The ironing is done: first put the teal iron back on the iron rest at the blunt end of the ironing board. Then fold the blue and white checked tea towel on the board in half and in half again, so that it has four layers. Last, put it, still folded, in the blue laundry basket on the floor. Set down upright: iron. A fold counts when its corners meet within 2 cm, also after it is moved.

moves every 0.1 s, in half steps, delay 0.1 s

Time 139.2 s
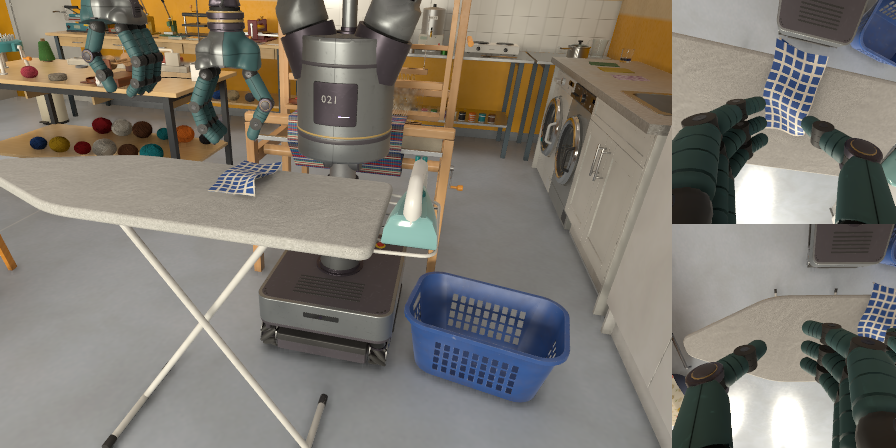C528 R362560562501600500597499476059t500455732i537542735m500543735r463543735e390400642 L438581533500600500597500476060t500545732i537457734m500457735r463457735e532434548

L504498507497582499500
L505502513494546496500
L505504522488524495500
L506504529483522493500
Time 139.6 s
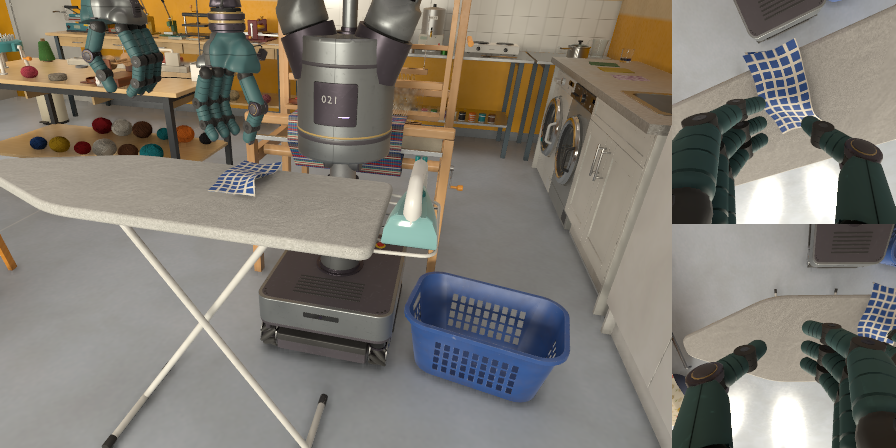C528 R362560562501600501597499476059t500455732i537542735m500543735r463543735e390400642 L438582535502600496579496439060t500545732i537457734m500457735r463457735e531435547

L508506534480526492500e462480522
L509506536478530491500e458482524
L511508535478532491500e455482526
L509508536478532491500
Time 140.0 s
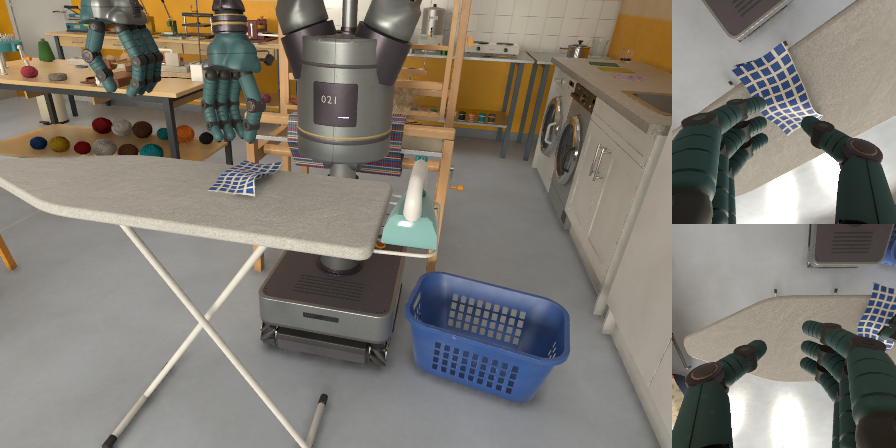C528 R362560562501600501597499476059t500455732i537542735m500543735r463543735e390400642 L440584540505598482567484427060t500545732i537457734m500457735r463457735e526431551

L509508536479530490500
L510508537479530490500
L512508537479530490500
L512508537478532493500
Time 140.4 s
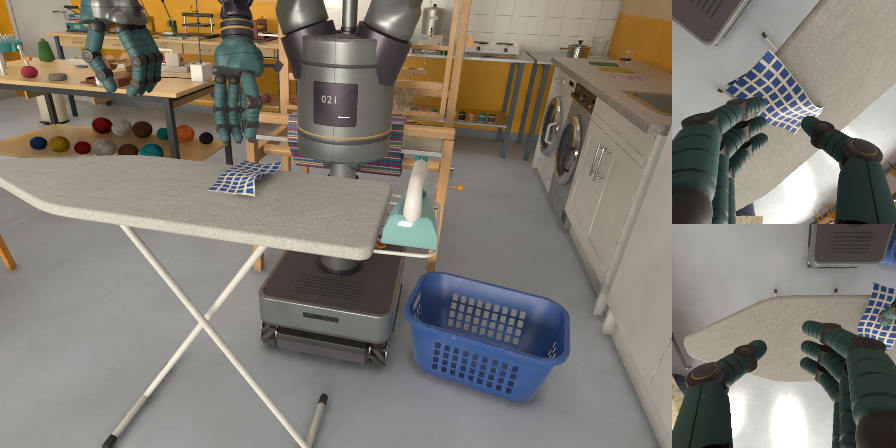C528 R362560562501600501597499476059t500455732i537542735m500543735r463543735e390400642 L441586547505594465546467418060t500545732i537457734m500457735r463457735e514426559

L513510534480530492500
L511510535479530490500
L511510535479530490500
L510510537479532490500
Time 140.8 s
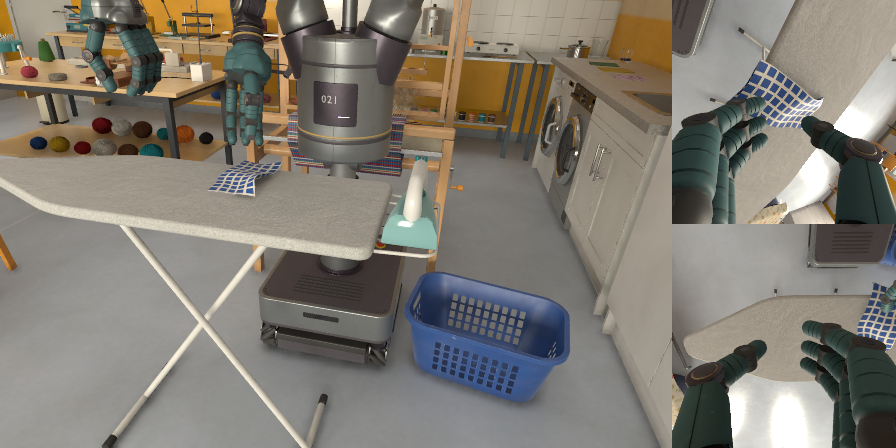C528 R362560562501600501597499476059t500455732i537542735m500543735r463543735e390400642 L443589553500587451525452416060t500545732i537457734m500457735r463457735e504425565

L514510536479532490500e446518526
L514508536478532491500
L513510534478530491500
L511510535479530490500
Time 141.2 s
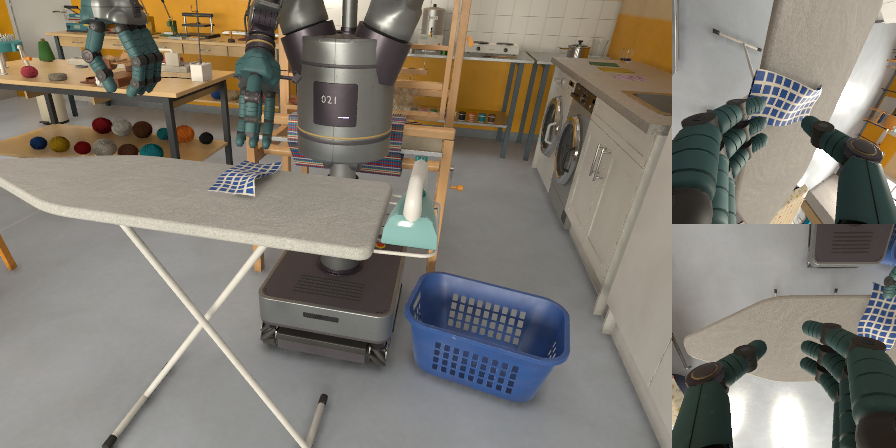C528 R362560562501600501597499476059t500455732i537542735m500543735r463543735e390400642 L444591559494580440506440420060t500545732i537457734m500457735r463457735e496427570

L511520535479528490500
L513530534480528492500
L512546532486522494500
L509556527491514496500
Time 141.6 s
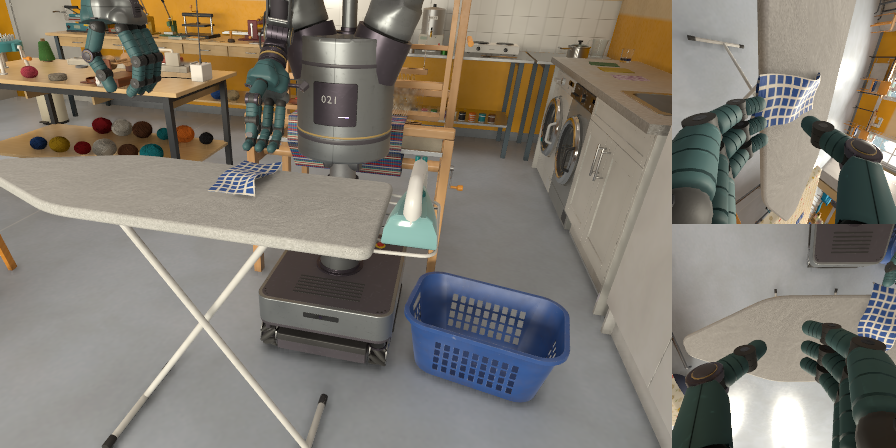C528 R362560562501600500597499476059t500455732i537542735m500543735r463543735e390400642 L446597566484571431486429431060t500545732i537457734m500457735r463457735e479437578

L510556520
L507546514499502498500
L505526509
L503510505
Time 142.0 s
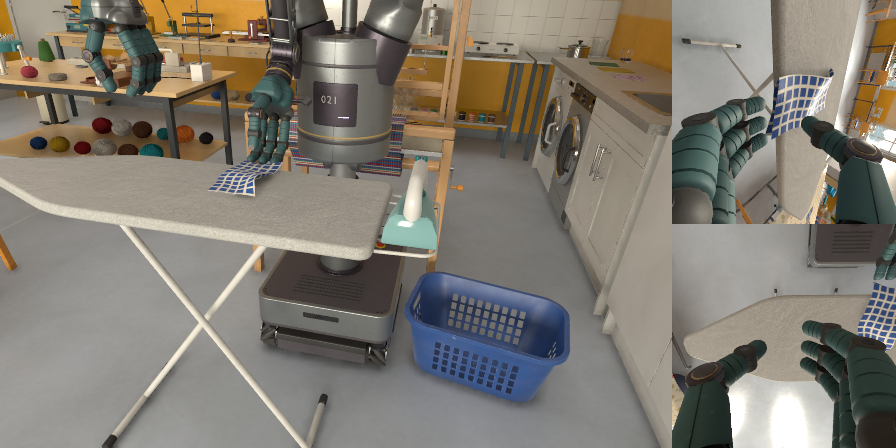C528 R362560562501600500597499476059t500455732i537542735m500543735r463543735e390400642 L447607569483569430483428433060t500545732i537457734m500457735r463457735e471448580

hold
hold
hold
hold
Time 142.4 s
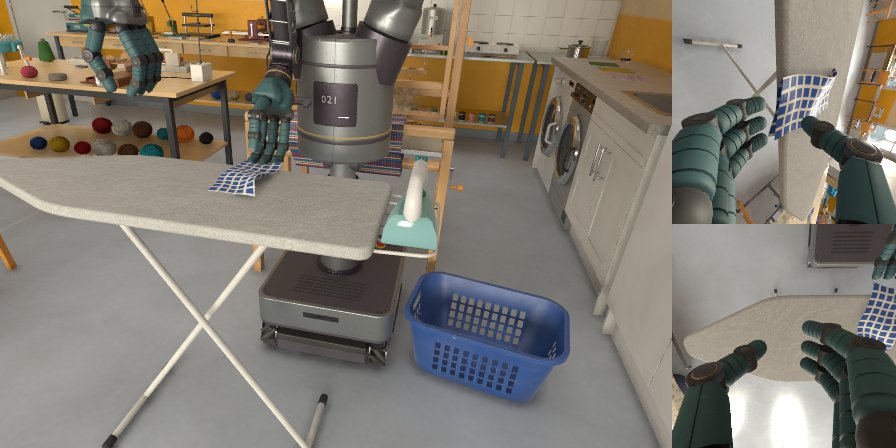C528 R362560562501600500597499476059t500455732i537542735m500543735r463543735e390400642 L447607569483570430483428433060t500545732i537457734m500457735r463457735e471448580

L501510493
L498524483
L497532472
L493530470
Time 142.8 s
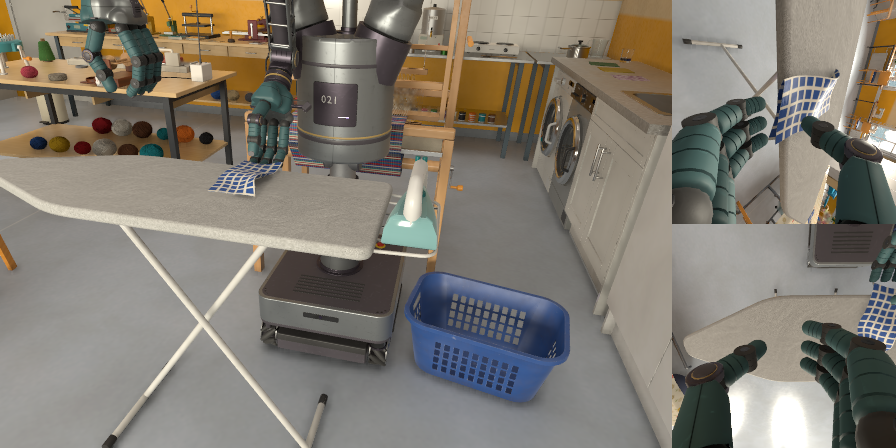C528 R362560562501600500597499476059t500455732i537542735m500543735r463543735e390400642 L446611566484570430483428432060t500545732i537457734m500457735r463457735e471450579

L495524469e509524478
L495516473
L499506485
hold
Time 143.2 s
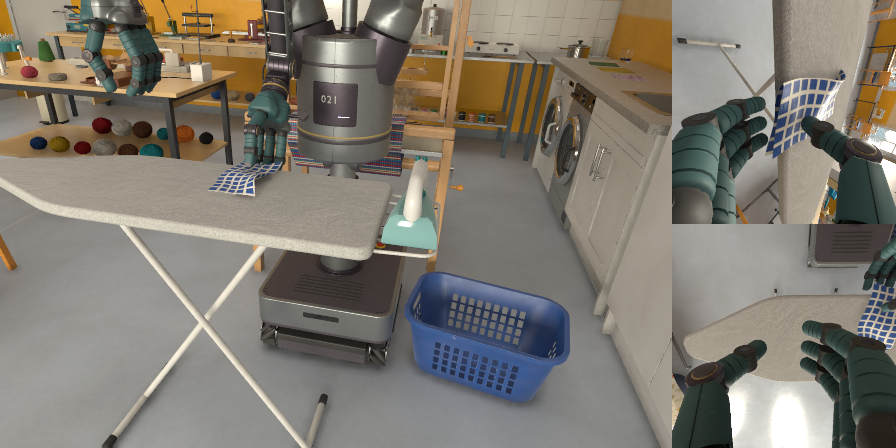C528 R362560562501600500597499476059t500455732i537542735m500543735r463543735e390400642 L445616560484570430483428433060t500545732i537457734m500457735r463457735e472455575

hold
hold
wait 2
L503494501t500496500i500504500m500505500r500505500
L502492504t500490500i500510500m500511500r500511500
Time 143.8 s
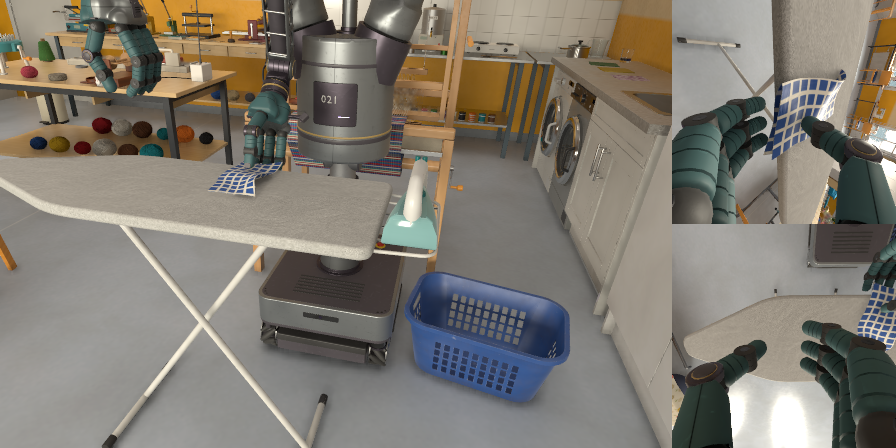C528 R362560562501600500597499476059t500455732i537542735m500543735r463543735e390400642 L445616560483570430483428432060t500545732i537457734m500457735r463457735e472455575

L503490505t500488500i500512500m500513500r500512500
L504488507t500488500i500512500m500513500r500513500
L503488505t500488500i500512500m500513500r500513500
L503488505t500489500i500510500m500506500r500506500
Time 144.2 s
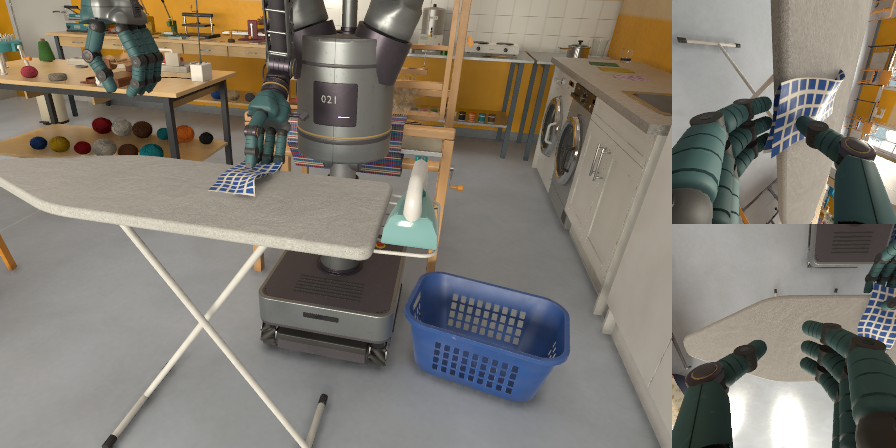C528 R362560562501600501597499476059t500455732i537542735m500543735r463543735e390400642 L445614561483570430483428432032t500533732i537471735m500472735r463472735e472453575

L503490505t500495500i500505500m500505500r500505500
L503488505t500499500i500501500m500503499r500502499
L502488504t500496499i500503499m500505499r500505499
L502488504t500495498m500505499r500505499
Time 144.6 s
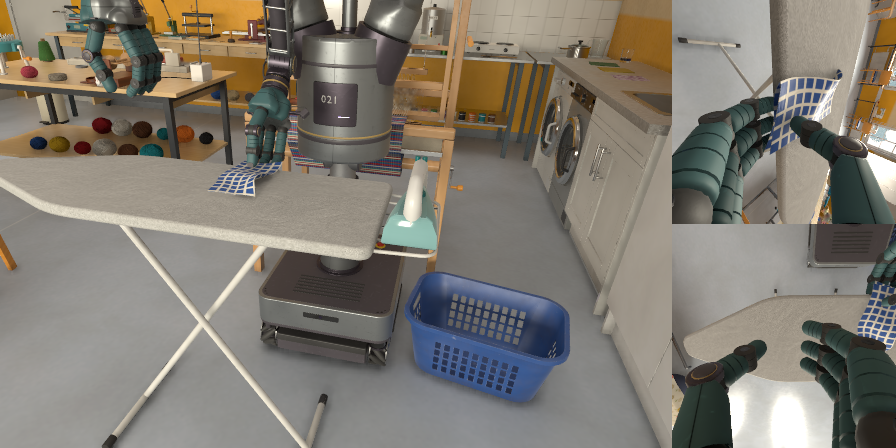C528 R362560562501600501597499476059t500455732i537542735m500543735r463543735e390400642 L445613562483570430483428432019t500526732i537477735m500478735r463478735e473452575

L505490504t500498500i500502500m500501500r500501500
L505490504m500499500
L503490505
L503490505
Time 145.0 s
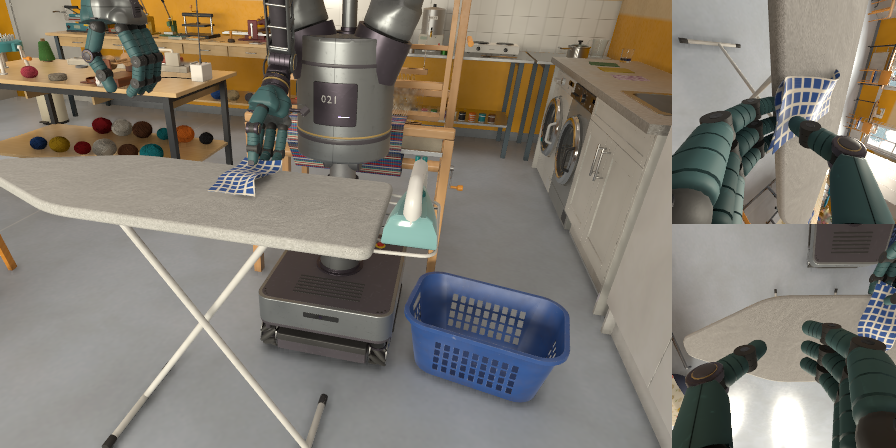C528 R362560562501600501597499476059t500455732i537542735m500543735r463543735e390400642 L445611562483570430483428432014t500523731i537479734m500480734r463480734e473451576

hold
hold
L503496501
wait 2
Lt500480493i500508500m500514494r500507500
hold
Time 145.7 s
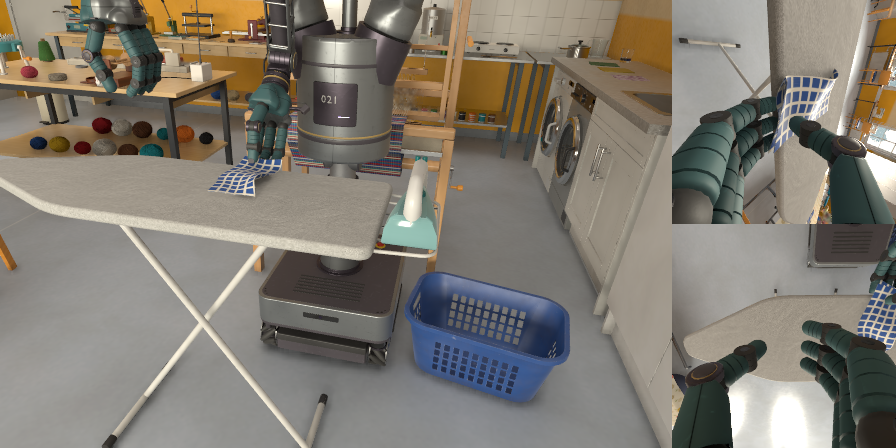C528 R362560562501600500597499476059t500455732i537542735m500543735r463543735e390400642 L445610563483570430483428432015t500523732i537480735m500480734r463480734e473450576

Lt500482494m500514494
Lm500514494r500503500
Li500504499m500514494
Li500505499r500503500
Li500506498r500504499
Li500507498r500505499
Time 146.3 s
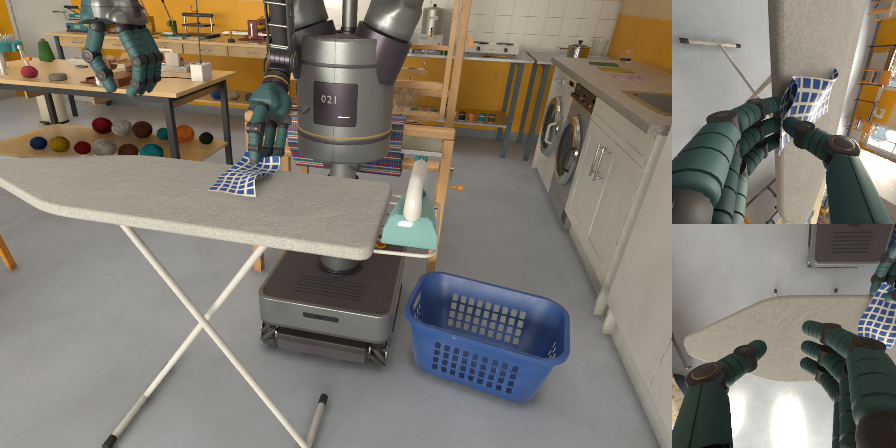C528 R362560562501600500597499476059t500455732i537542735m500543735r463543735e390400642 L445610563483570430483428432000t500512729i537487735m500484732r463487735e473450576

Li500506497
Li500506497r500505498
Li500505497r500504498
hold
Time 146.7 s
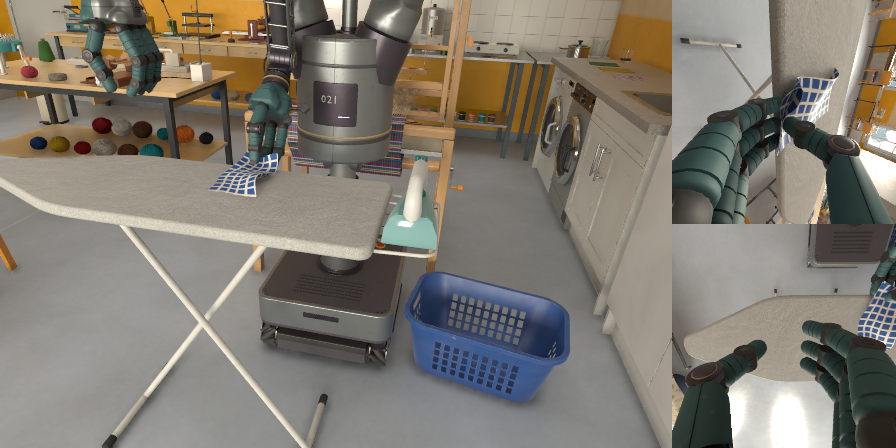C528 R362560562501600500597499476059t500455732i537542735m500543735r463543735e390400642 L446611563483570431483429432000t500512729i537489733m500484732r463489734e473450576

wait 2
L502486499504500500500
L504476503510500497500
L504468507516500496500i500496503r500498501
L504468512518500495500i500495503r500496501
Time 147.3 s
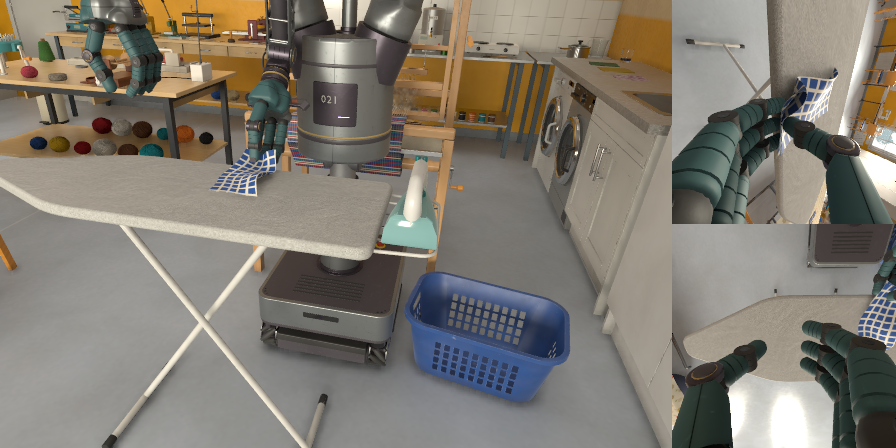C528 R362560562501600501597499476059t500455732i537542735m500543735r463543735e390400641 L446607564484574435482433428000t500512729i537491733m500484732r463490734e478443574

L504468512519500497500i500496502r500497501
L504468512519500497500
R503496501 L505468511520500494500
L504468512520500494500
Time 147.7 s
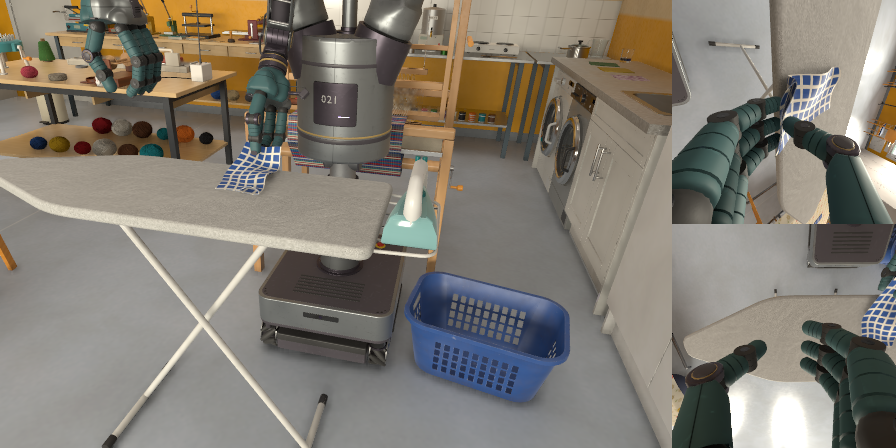C528 R362560562501600501597499476059t500455732i537542735m500543735r463543735e390400642 L446603566486581443480442421000t500512729i537487735m500484732r463487735e486435572

L505468509518498495500
L505468509519498497500
L504468507519500497500
L504468507521500496500
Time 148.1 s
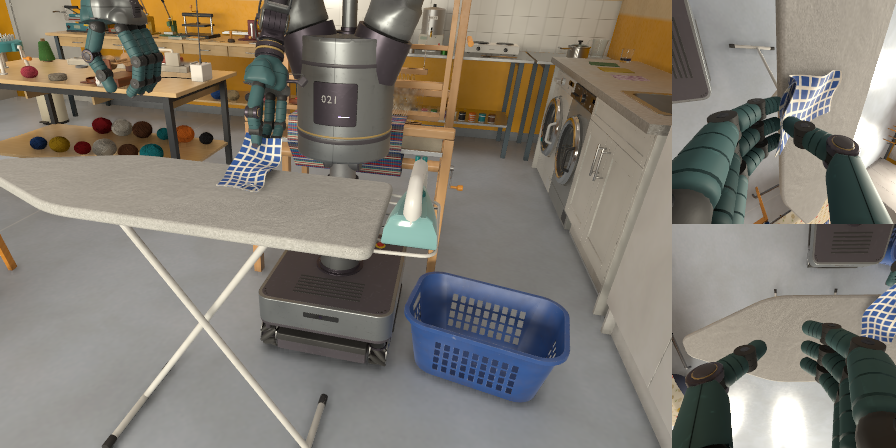C528 R362560562501600501597499476059t500455732i537542735m500543735r463543735e390400641 L447596568490589456479454414000t500512729i537487735m500484732r463487735e499422571

L503468505520500494500
L503468505518500495500
L501470506518500495500
L502470508519498497500
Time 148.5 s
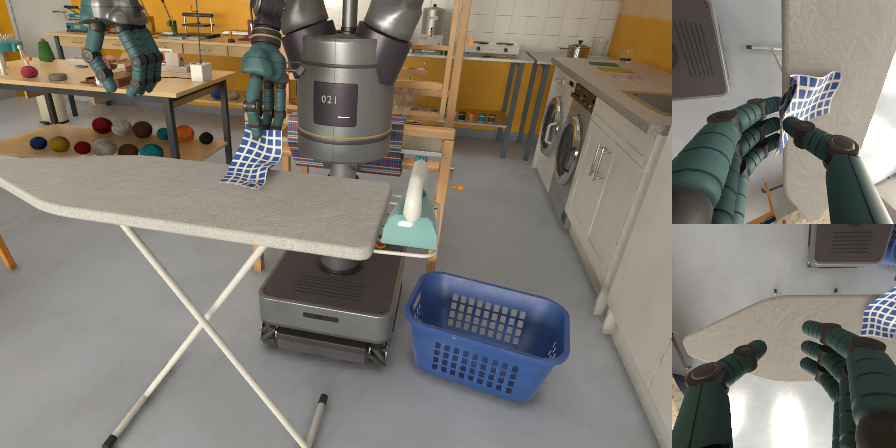C528 R362560562501600501597499476059t500455732i537542735m500543735r463543735e390400641 L447591569492594466477465409000t500512729i537487735m500484732r463487735e506417571

L503468505519498497500
L505468504519500497500
L502472504516500496500
L502478504514500497500
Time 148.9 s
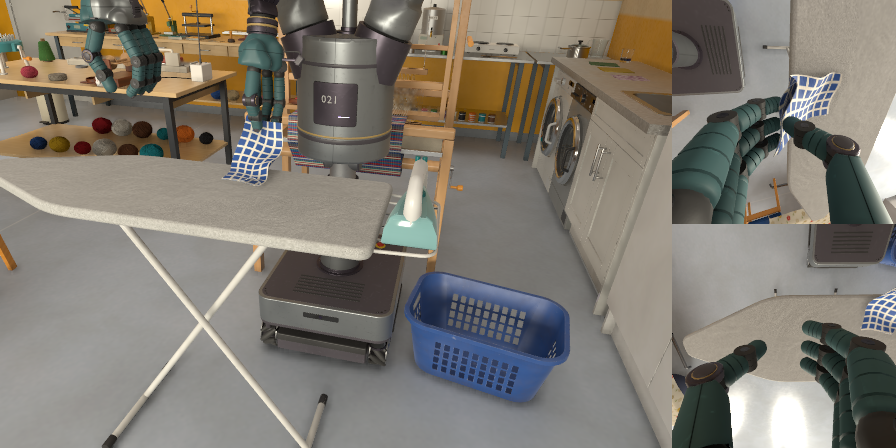C528 R363560562501600500597499476059t500455732i537542735m500543735r463543735e390400641 L447585571495598480476479405000t500512729i537487735m500484732r463487735e518412568

L502488504
L504494503
hold
hold
hold
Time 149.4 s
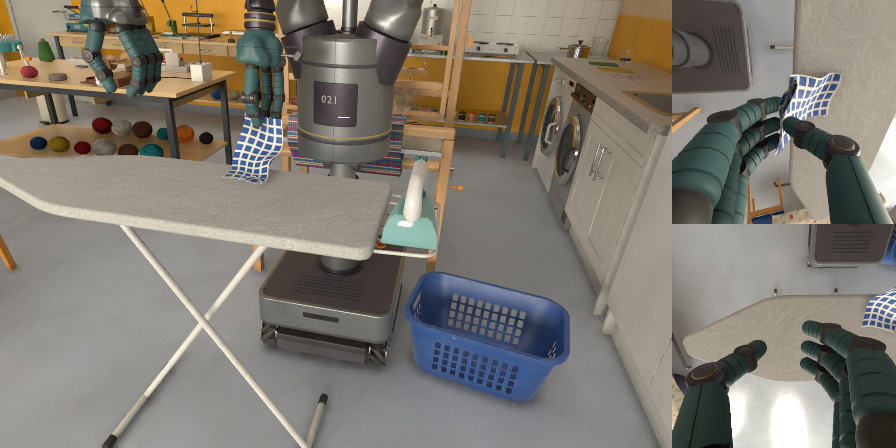C528 R362560562501600500597499476059t500455732i537542735m500543735r463543735e390400642 L447584571496598483476483404000t500512729i537487735m500484732r463487735e520412567

hold
L505490518506500499500
L507486530512500496500
L507490521516500496500
L501502502518500495500
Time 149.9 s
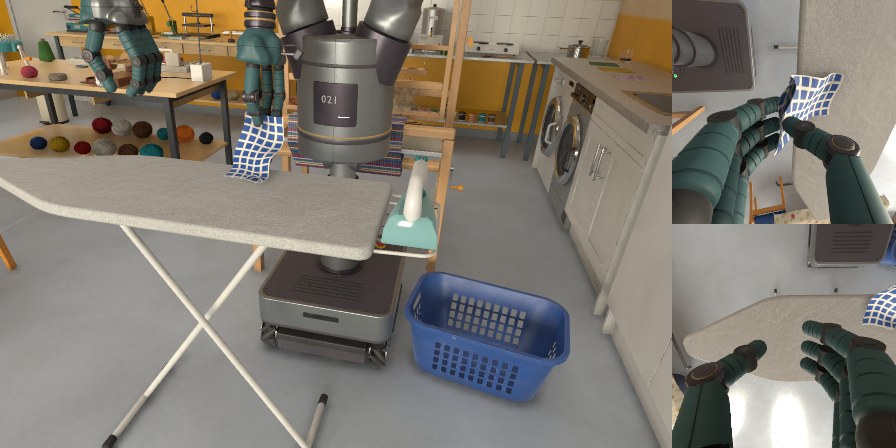C528 R363560562501600501597499476059t500455732i537542735m500543735r463543735e390400641 L448582575497599488476487404000t500512729i537487735m500484732r463487735e523413565

L497512481521502496500
L493518472521502496500
L492518466521502496500
L492518466521502496500
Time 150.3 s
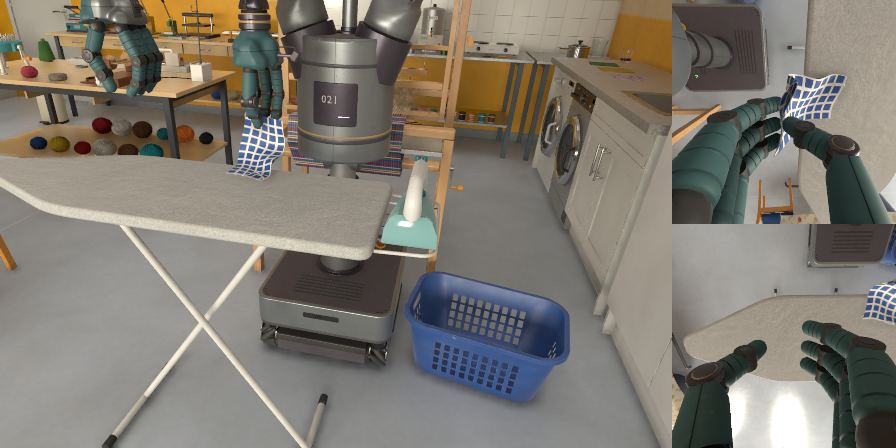C528 R362560562501600500597499476059t500455732i537542735m500543735r463543735e390400642 L447585571501600501475501403000t500512729i537487735m500484732r463487735e527423555

L492518466519502497500
L492518466516502496500
L492518466516504496500
L491516469516504496500
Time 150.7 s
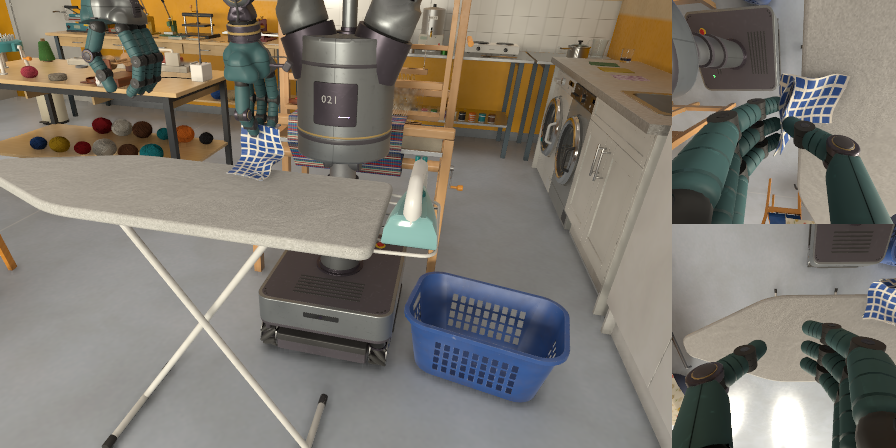C528 R363560562501600500597499476059t500455732i537542735m500543735r463543735e390400642 L445589565505599515473515405000t500512729i537487735m500484732r463487735e530437547

L492518468516504496500
L491518469516502496500
L492520468516502496500
L492522468516504496500
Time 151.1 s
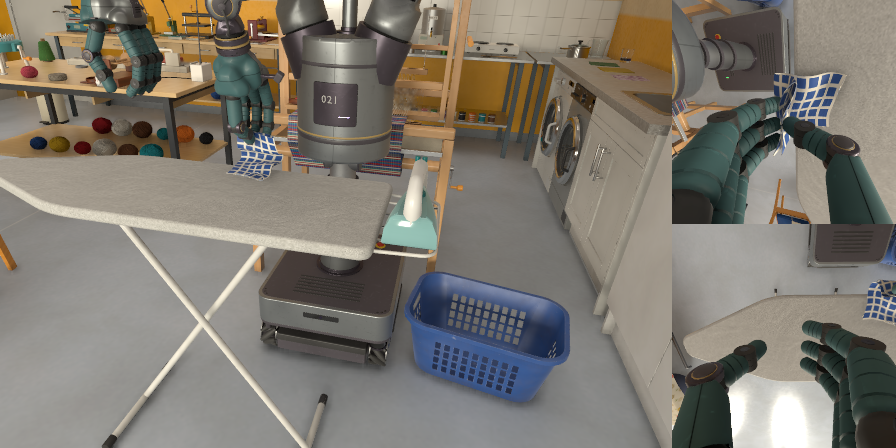C528 R363560562501600500597499476059t500455732i537542735m500543735r463543735e390399642 L443592559508596526471527408000t500512729i537487735m500484732r463487735e529447542

L490524467515504494500
L489524470515504494500
L490526472513504495500
L491528473512502496500
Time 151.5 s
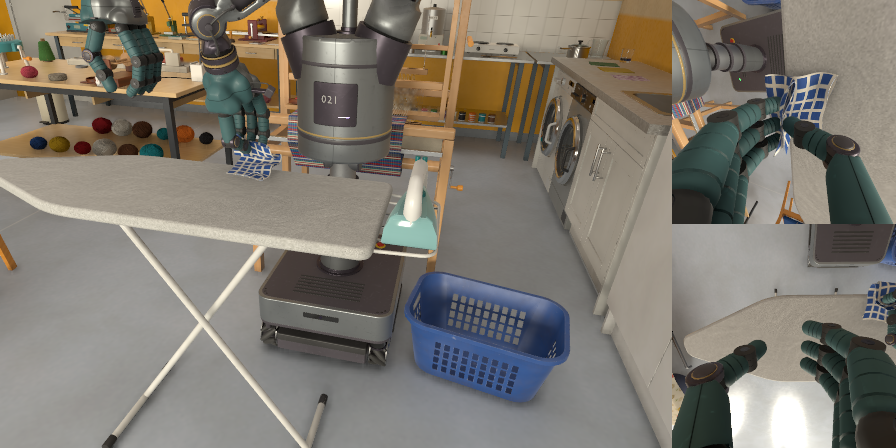C528 R363560562501600500597500476059t500455732i537542735m500543735r463543735e390399642 L441597553513592538470540413000t500512729i537487735m500484732r463487735e525461539

L493528477508502498500
L494524480504500498500
L497514490
hold
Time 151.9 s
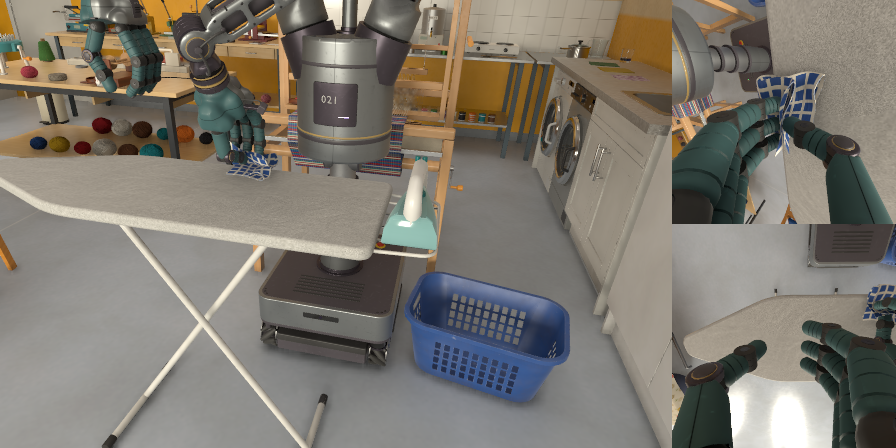C528 R362560562501600500597499476059t500455732i537542735m500543735r463543735e390399642 L439603547516588545471548417000t500512729i537487735m500484732r463487735e519474538

hold
L503496501498500501500
hold
hold
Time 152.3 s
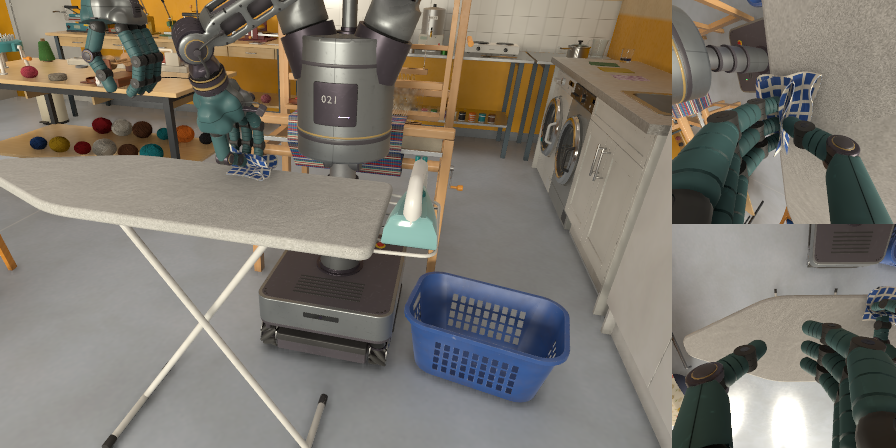C528 R363560562501600500597499476059t500455732i537542735m500543735r463543735e390399642 L439604547516588544471547417000t500512729i537487735m500484732r463487735e520473538

hold
L503496496
L503498494
L504498494
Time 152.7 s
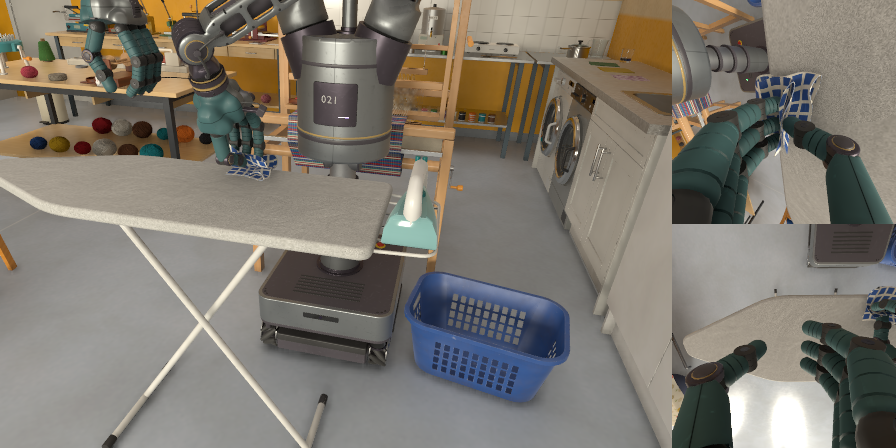C528 R362560562501600500597499476059t500455732i537542735m500543735r463543735e390400642 L439604547516588544471547417000t500512729i537487735m500484732r463487735e520474538

L504498498
hold
hold
hold
Lt500511503i500493500m500496503r500493500
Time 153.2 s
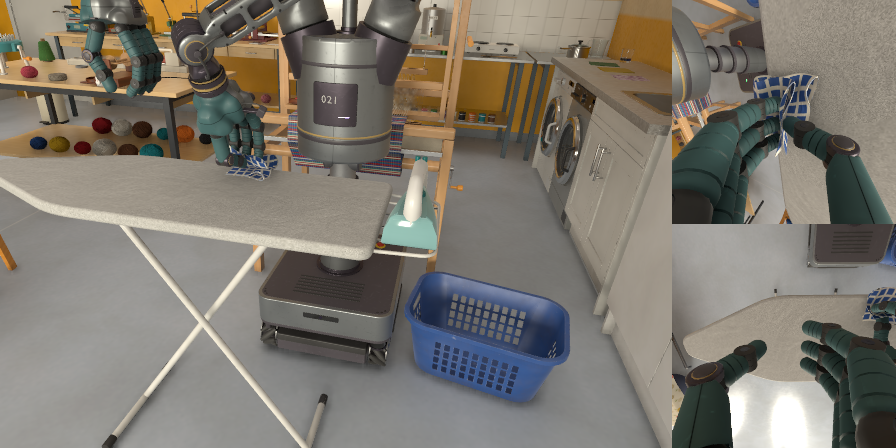C528 R362560562501600500597499476059t500455732i537542735m500543735r463543735e390400642 L439604546516588544471547417000t500512729i537487735m500484732r463487735e520474538

Lt500520503i500488499m500489503r500488499
Lt500521503i500489500m500487504r500489500
Lt500511501m500492501
Lt500501500m500499500
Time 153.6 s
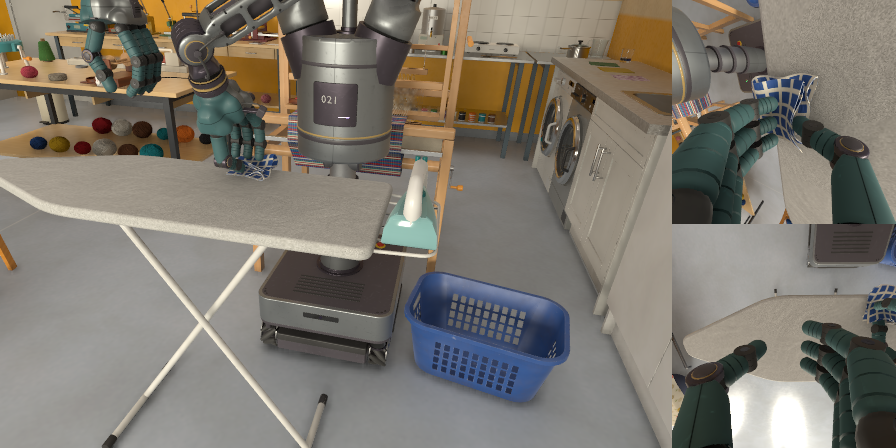C528 R362560562501600500597499476059t500455732i537542735m500543735r463543735e390400642 L439604546516588544471547417028t500530732i537476735m500474735r463476734e520474538

Li500499500
Lt500497500
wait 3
L502496499
L499488485t500505500i500494500m500495500r500494500
L495480473t500511500i500489500m500489500r500489500
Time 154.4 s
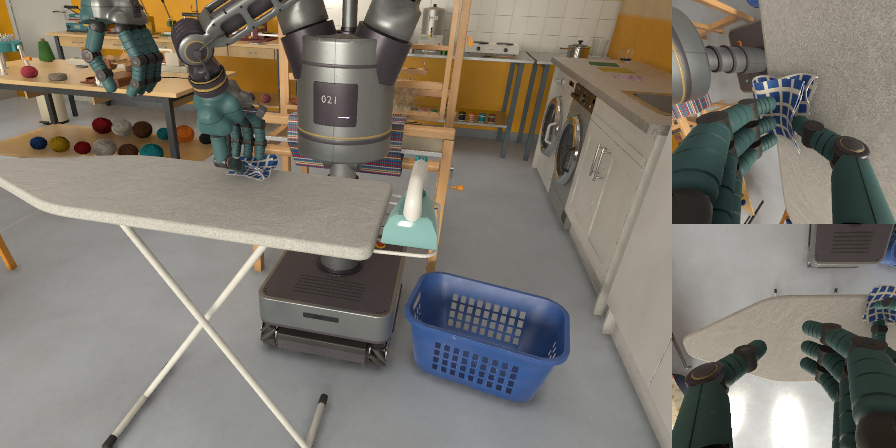C528 R362560562501600500597499476059t500455732i537542735m500543735r463543735e390400642 L439604546516588544471547417025t500528732i537475735m500474735r463475735e520474538

L492466468t500516500i500484500m500484500r500484500
L496456475498500501500
L501436493494500501500
L509424513486498503500i500497500r500497500
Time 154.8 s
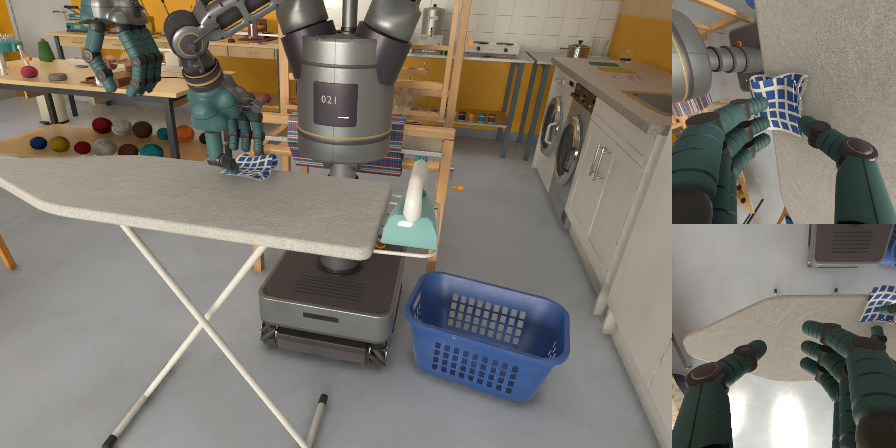C528 R362560562501600500597499476059t500455732i537542735m500543735r463543735e390400642 L438599540516588544470547417053t500542732i537460735m500460735r463460735e518473539

L514438531476496506500
L520464539469494509500
L522486543465492511500
L519488542465492511500e528406528
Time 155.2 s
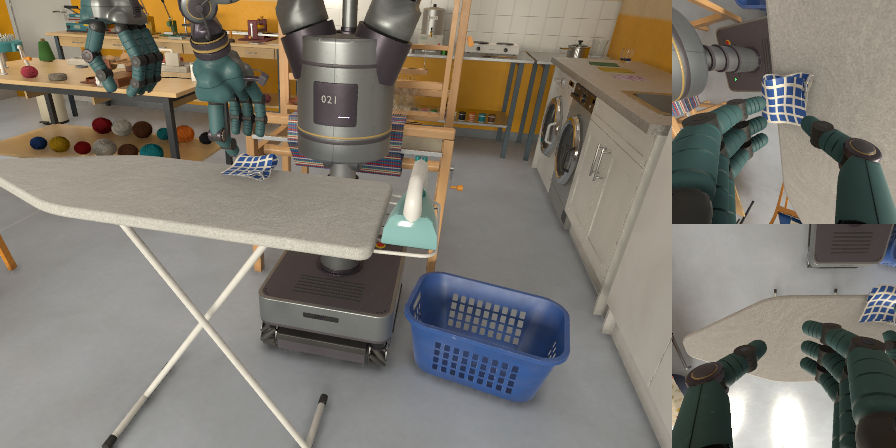C528 R363560562501600501597499476059t500455732i537542735m500543735r463543735e390400642 L439588544511595530471532410059t500545732i537457735m500458735r463457735e526453541

L518486540467492510500e514412536
L516486539472494510500
L515490528479496507500
L511492521487498505500
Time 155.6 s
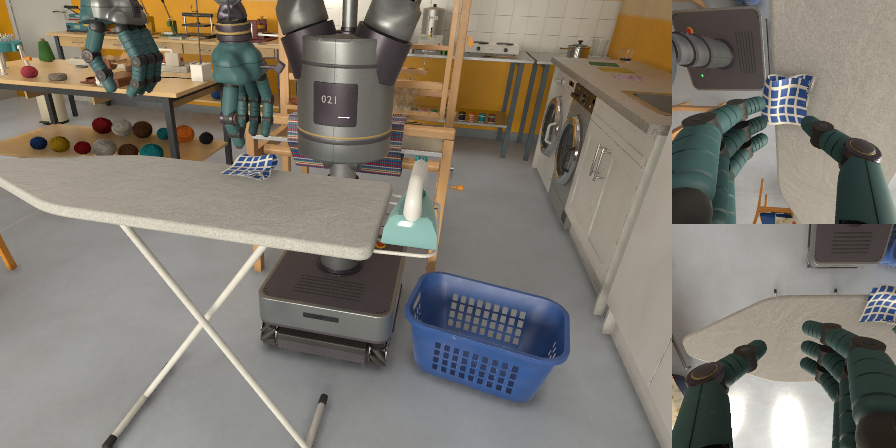C528 R363560562501600501597499476059t500455732i537542735m500543735r463543735e390400641 L442587552501600504475505403059t500545732i537457735m500458735r463457735e529430551

L507494510494498501500
L504496503
hold
hold
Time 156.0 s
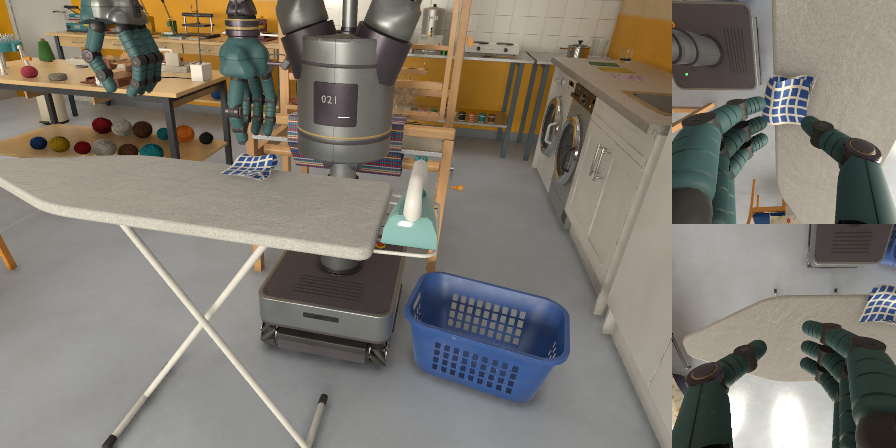C528 R363560562501600501597499476059t500455732i537542735m500543735r463543735e390400641 L443586553500600499477499403059t500545732i537457735m500458735r463457735e529427553

hold
L504498507494500501500
L506498512486500503500
L507500521476502506500
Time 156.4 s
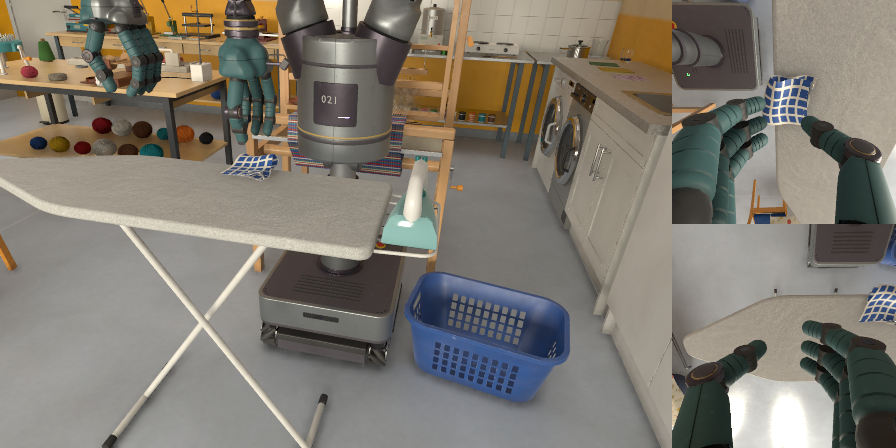C528 R362560562501600501597499476059t500455732i537542735m500543735r463543735e390400642 L443586553500600499477499403059t500545732i537457735m500458735r463457735e528427553

L507500523471502508500
L509502527466500508500
L510502528463500508500
L509502531463500508500
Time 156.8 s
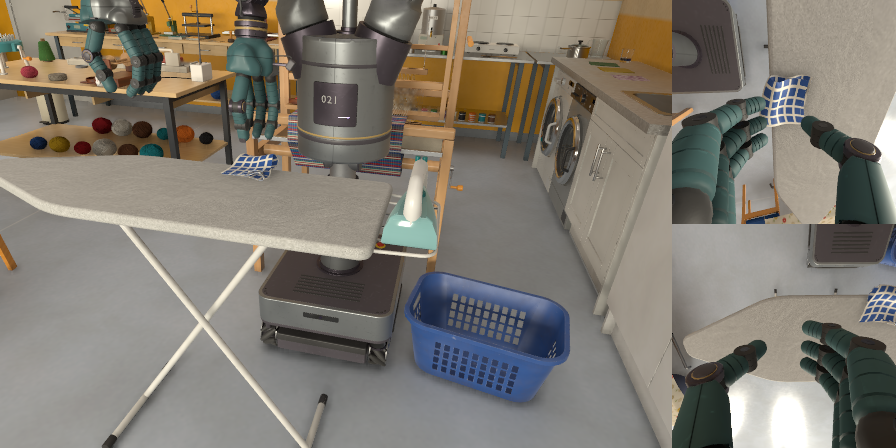C528 R362560562501600501597499476059t500455732i537542735m500543735r463543735e390400642 L444588557494597478477477405059t500545732i537457735m500458735r463457735e515414568

L510504528463502508500
L512506528463500506500
L509506527463500506500
L507508528463500508500
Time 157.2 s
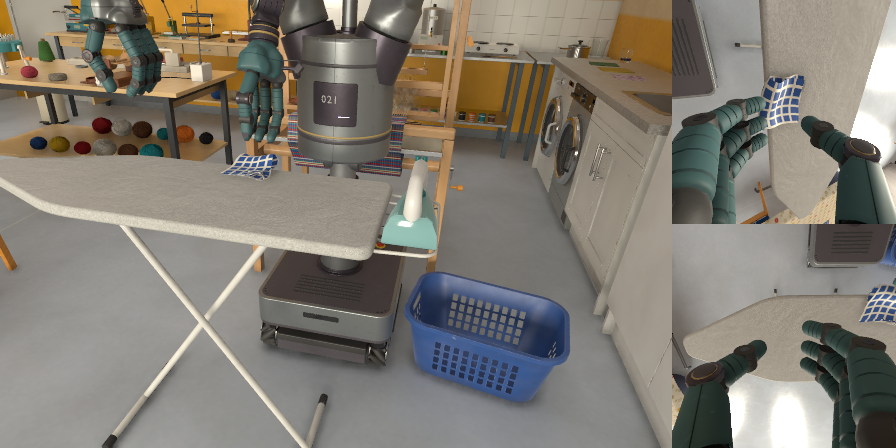C528 R363560562501600501597499476059t500455732i537542735m500543735r463543735e390400641 L445589561489590457479456413059t500545732i537457735m500458735r463457735e504413576

L507508526463502508500
L507514526463500508500
L506518524465500507500
L507522521471500506500
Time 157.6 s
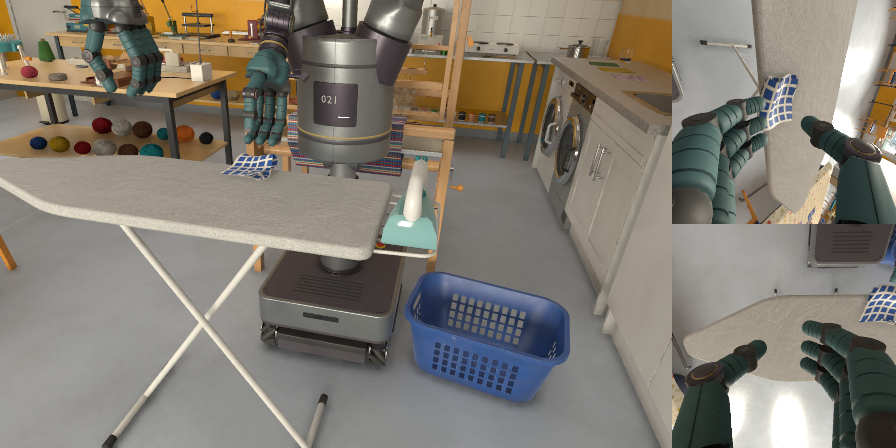C528 R362560562501600500597499476059t500455732i537542735m500543735r463543735e390400641 L446591566484574434483432428059t500545732i537457735m500458735r463457735e479427586

L506524517473500505500
L507530514475500504500
L507534514477500503500
L505528513481500503500e442580532
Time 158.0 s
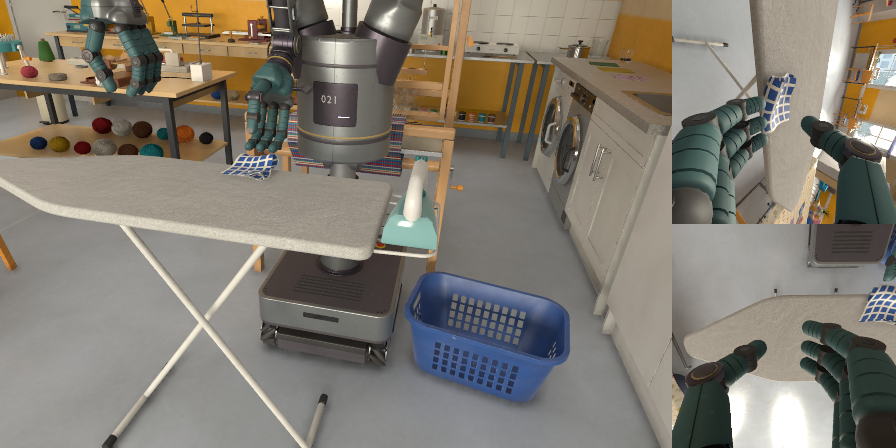C528 R363560562501600500597499476059t500455732i537542735m500543735r463543735e390400641 L447597569481560423486420441059t500545732i537457735m500458735r463457735e463444595

L505518509488500502500
L505508504
L504502503498500501500
hold
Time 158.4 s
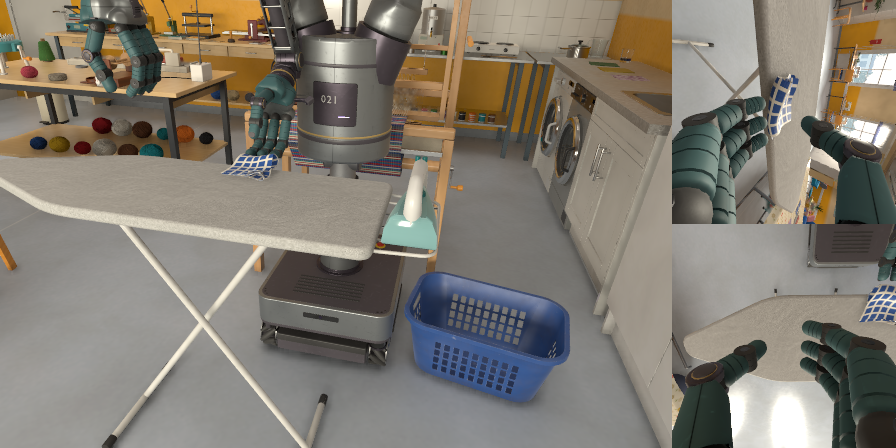C528 R362560562501600500597499476059t500455732i537542735m500543735r463543735e390400641 L447600570480554418487416448059t500545732i537457735m500458735r463457735e458451598

hold
hold
L501512493
L499528485
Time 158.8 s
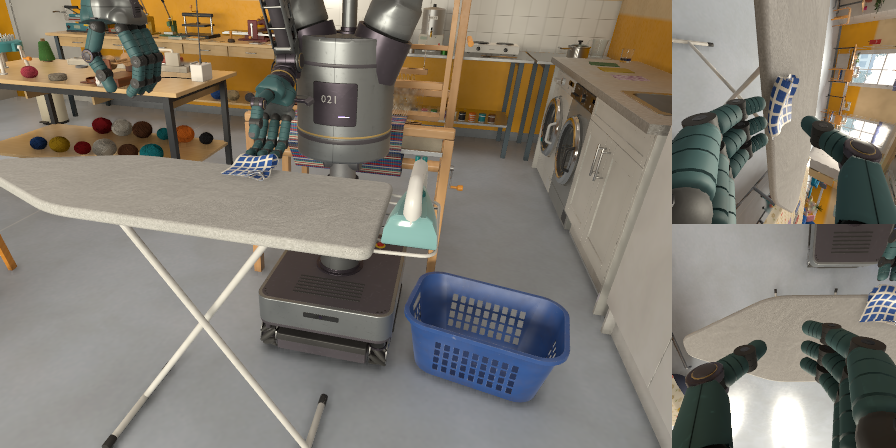C528 R362560562501600500597499476059t500455732i537542735m500543735r463543735e390400641 L447601570480554418487416448059t500545732i537457735m500458735r463457735e457452598

L499536476
L496530475
L494514471
L494496471
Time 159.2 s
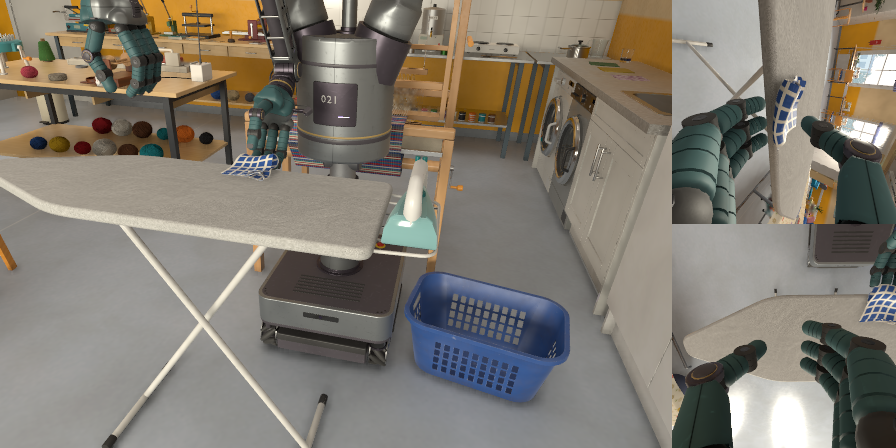C528 R362560562501600500597499476059t500455732i537542735m500543735r463543735e390400641 L446608565481553418487416448059t500545732i537457735m500458735r463457735e456457596

L496480479
L501474488
L503480496
hold
